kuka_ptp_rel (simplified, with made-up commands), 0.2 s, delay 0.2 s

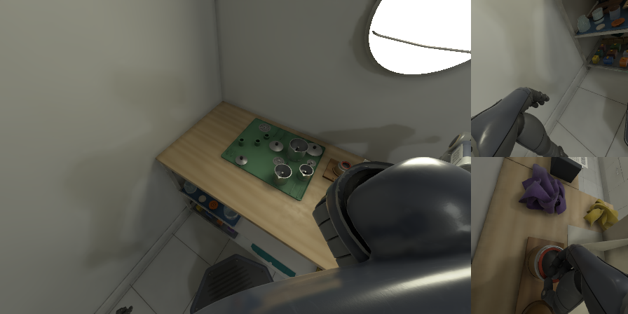R joints 101 76 -89 27 71 -81 105, 90 -787 893, 41 2 -91, -91 -5 -41, 0, tips 18 37 107, 20 52 108, 6 45 62, -10 43 56, -22 42 51. L joints -35 -54 21 75 13 9 19, 139 362 634, 0 0 -100, -100 -10 0, 96, tips 15 12 123, 21 -106 124, 4 -106 125, -13 -107 122, -28 -104 102. Torso joints 638. Base. Camera 98 -32 1491, 55 -25 -80, -41 -91 0

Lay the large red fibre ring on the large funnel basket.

R: SET_thumb({thumb_x -0.4, thumb_y -1.2, thumb_z 1.1})
